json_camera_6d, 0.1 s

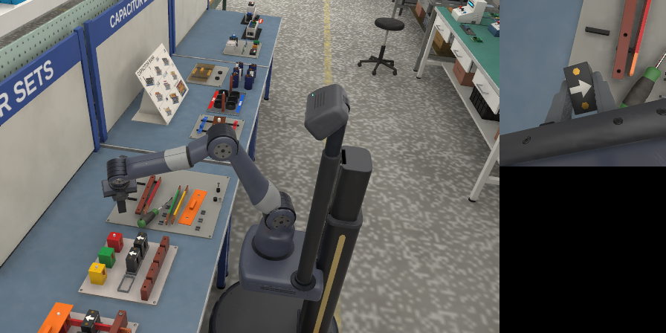R -466 108 1561, -24 42 88, 93 -15 32, 28. Base. Camera 1945, 8 -81 -58
{"arm": {"position": [-0.466, 0.108, 1.561], "rotation": [-0.266, -0.895, 0.359, 0.934, -0.148, 0.324], "gripper": 0.028}, "base": [0.000, 0.000, 0.000]}

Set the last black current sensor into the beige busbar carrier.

{"arm": {"position": [-0.461, 0.106, 1.537], "rotation": [-0.396, -0.867, 0.304, 0.865, -0.241, 0.440], "gripper": 0.001}, "base": [0.000, 0.000, 0.000]}
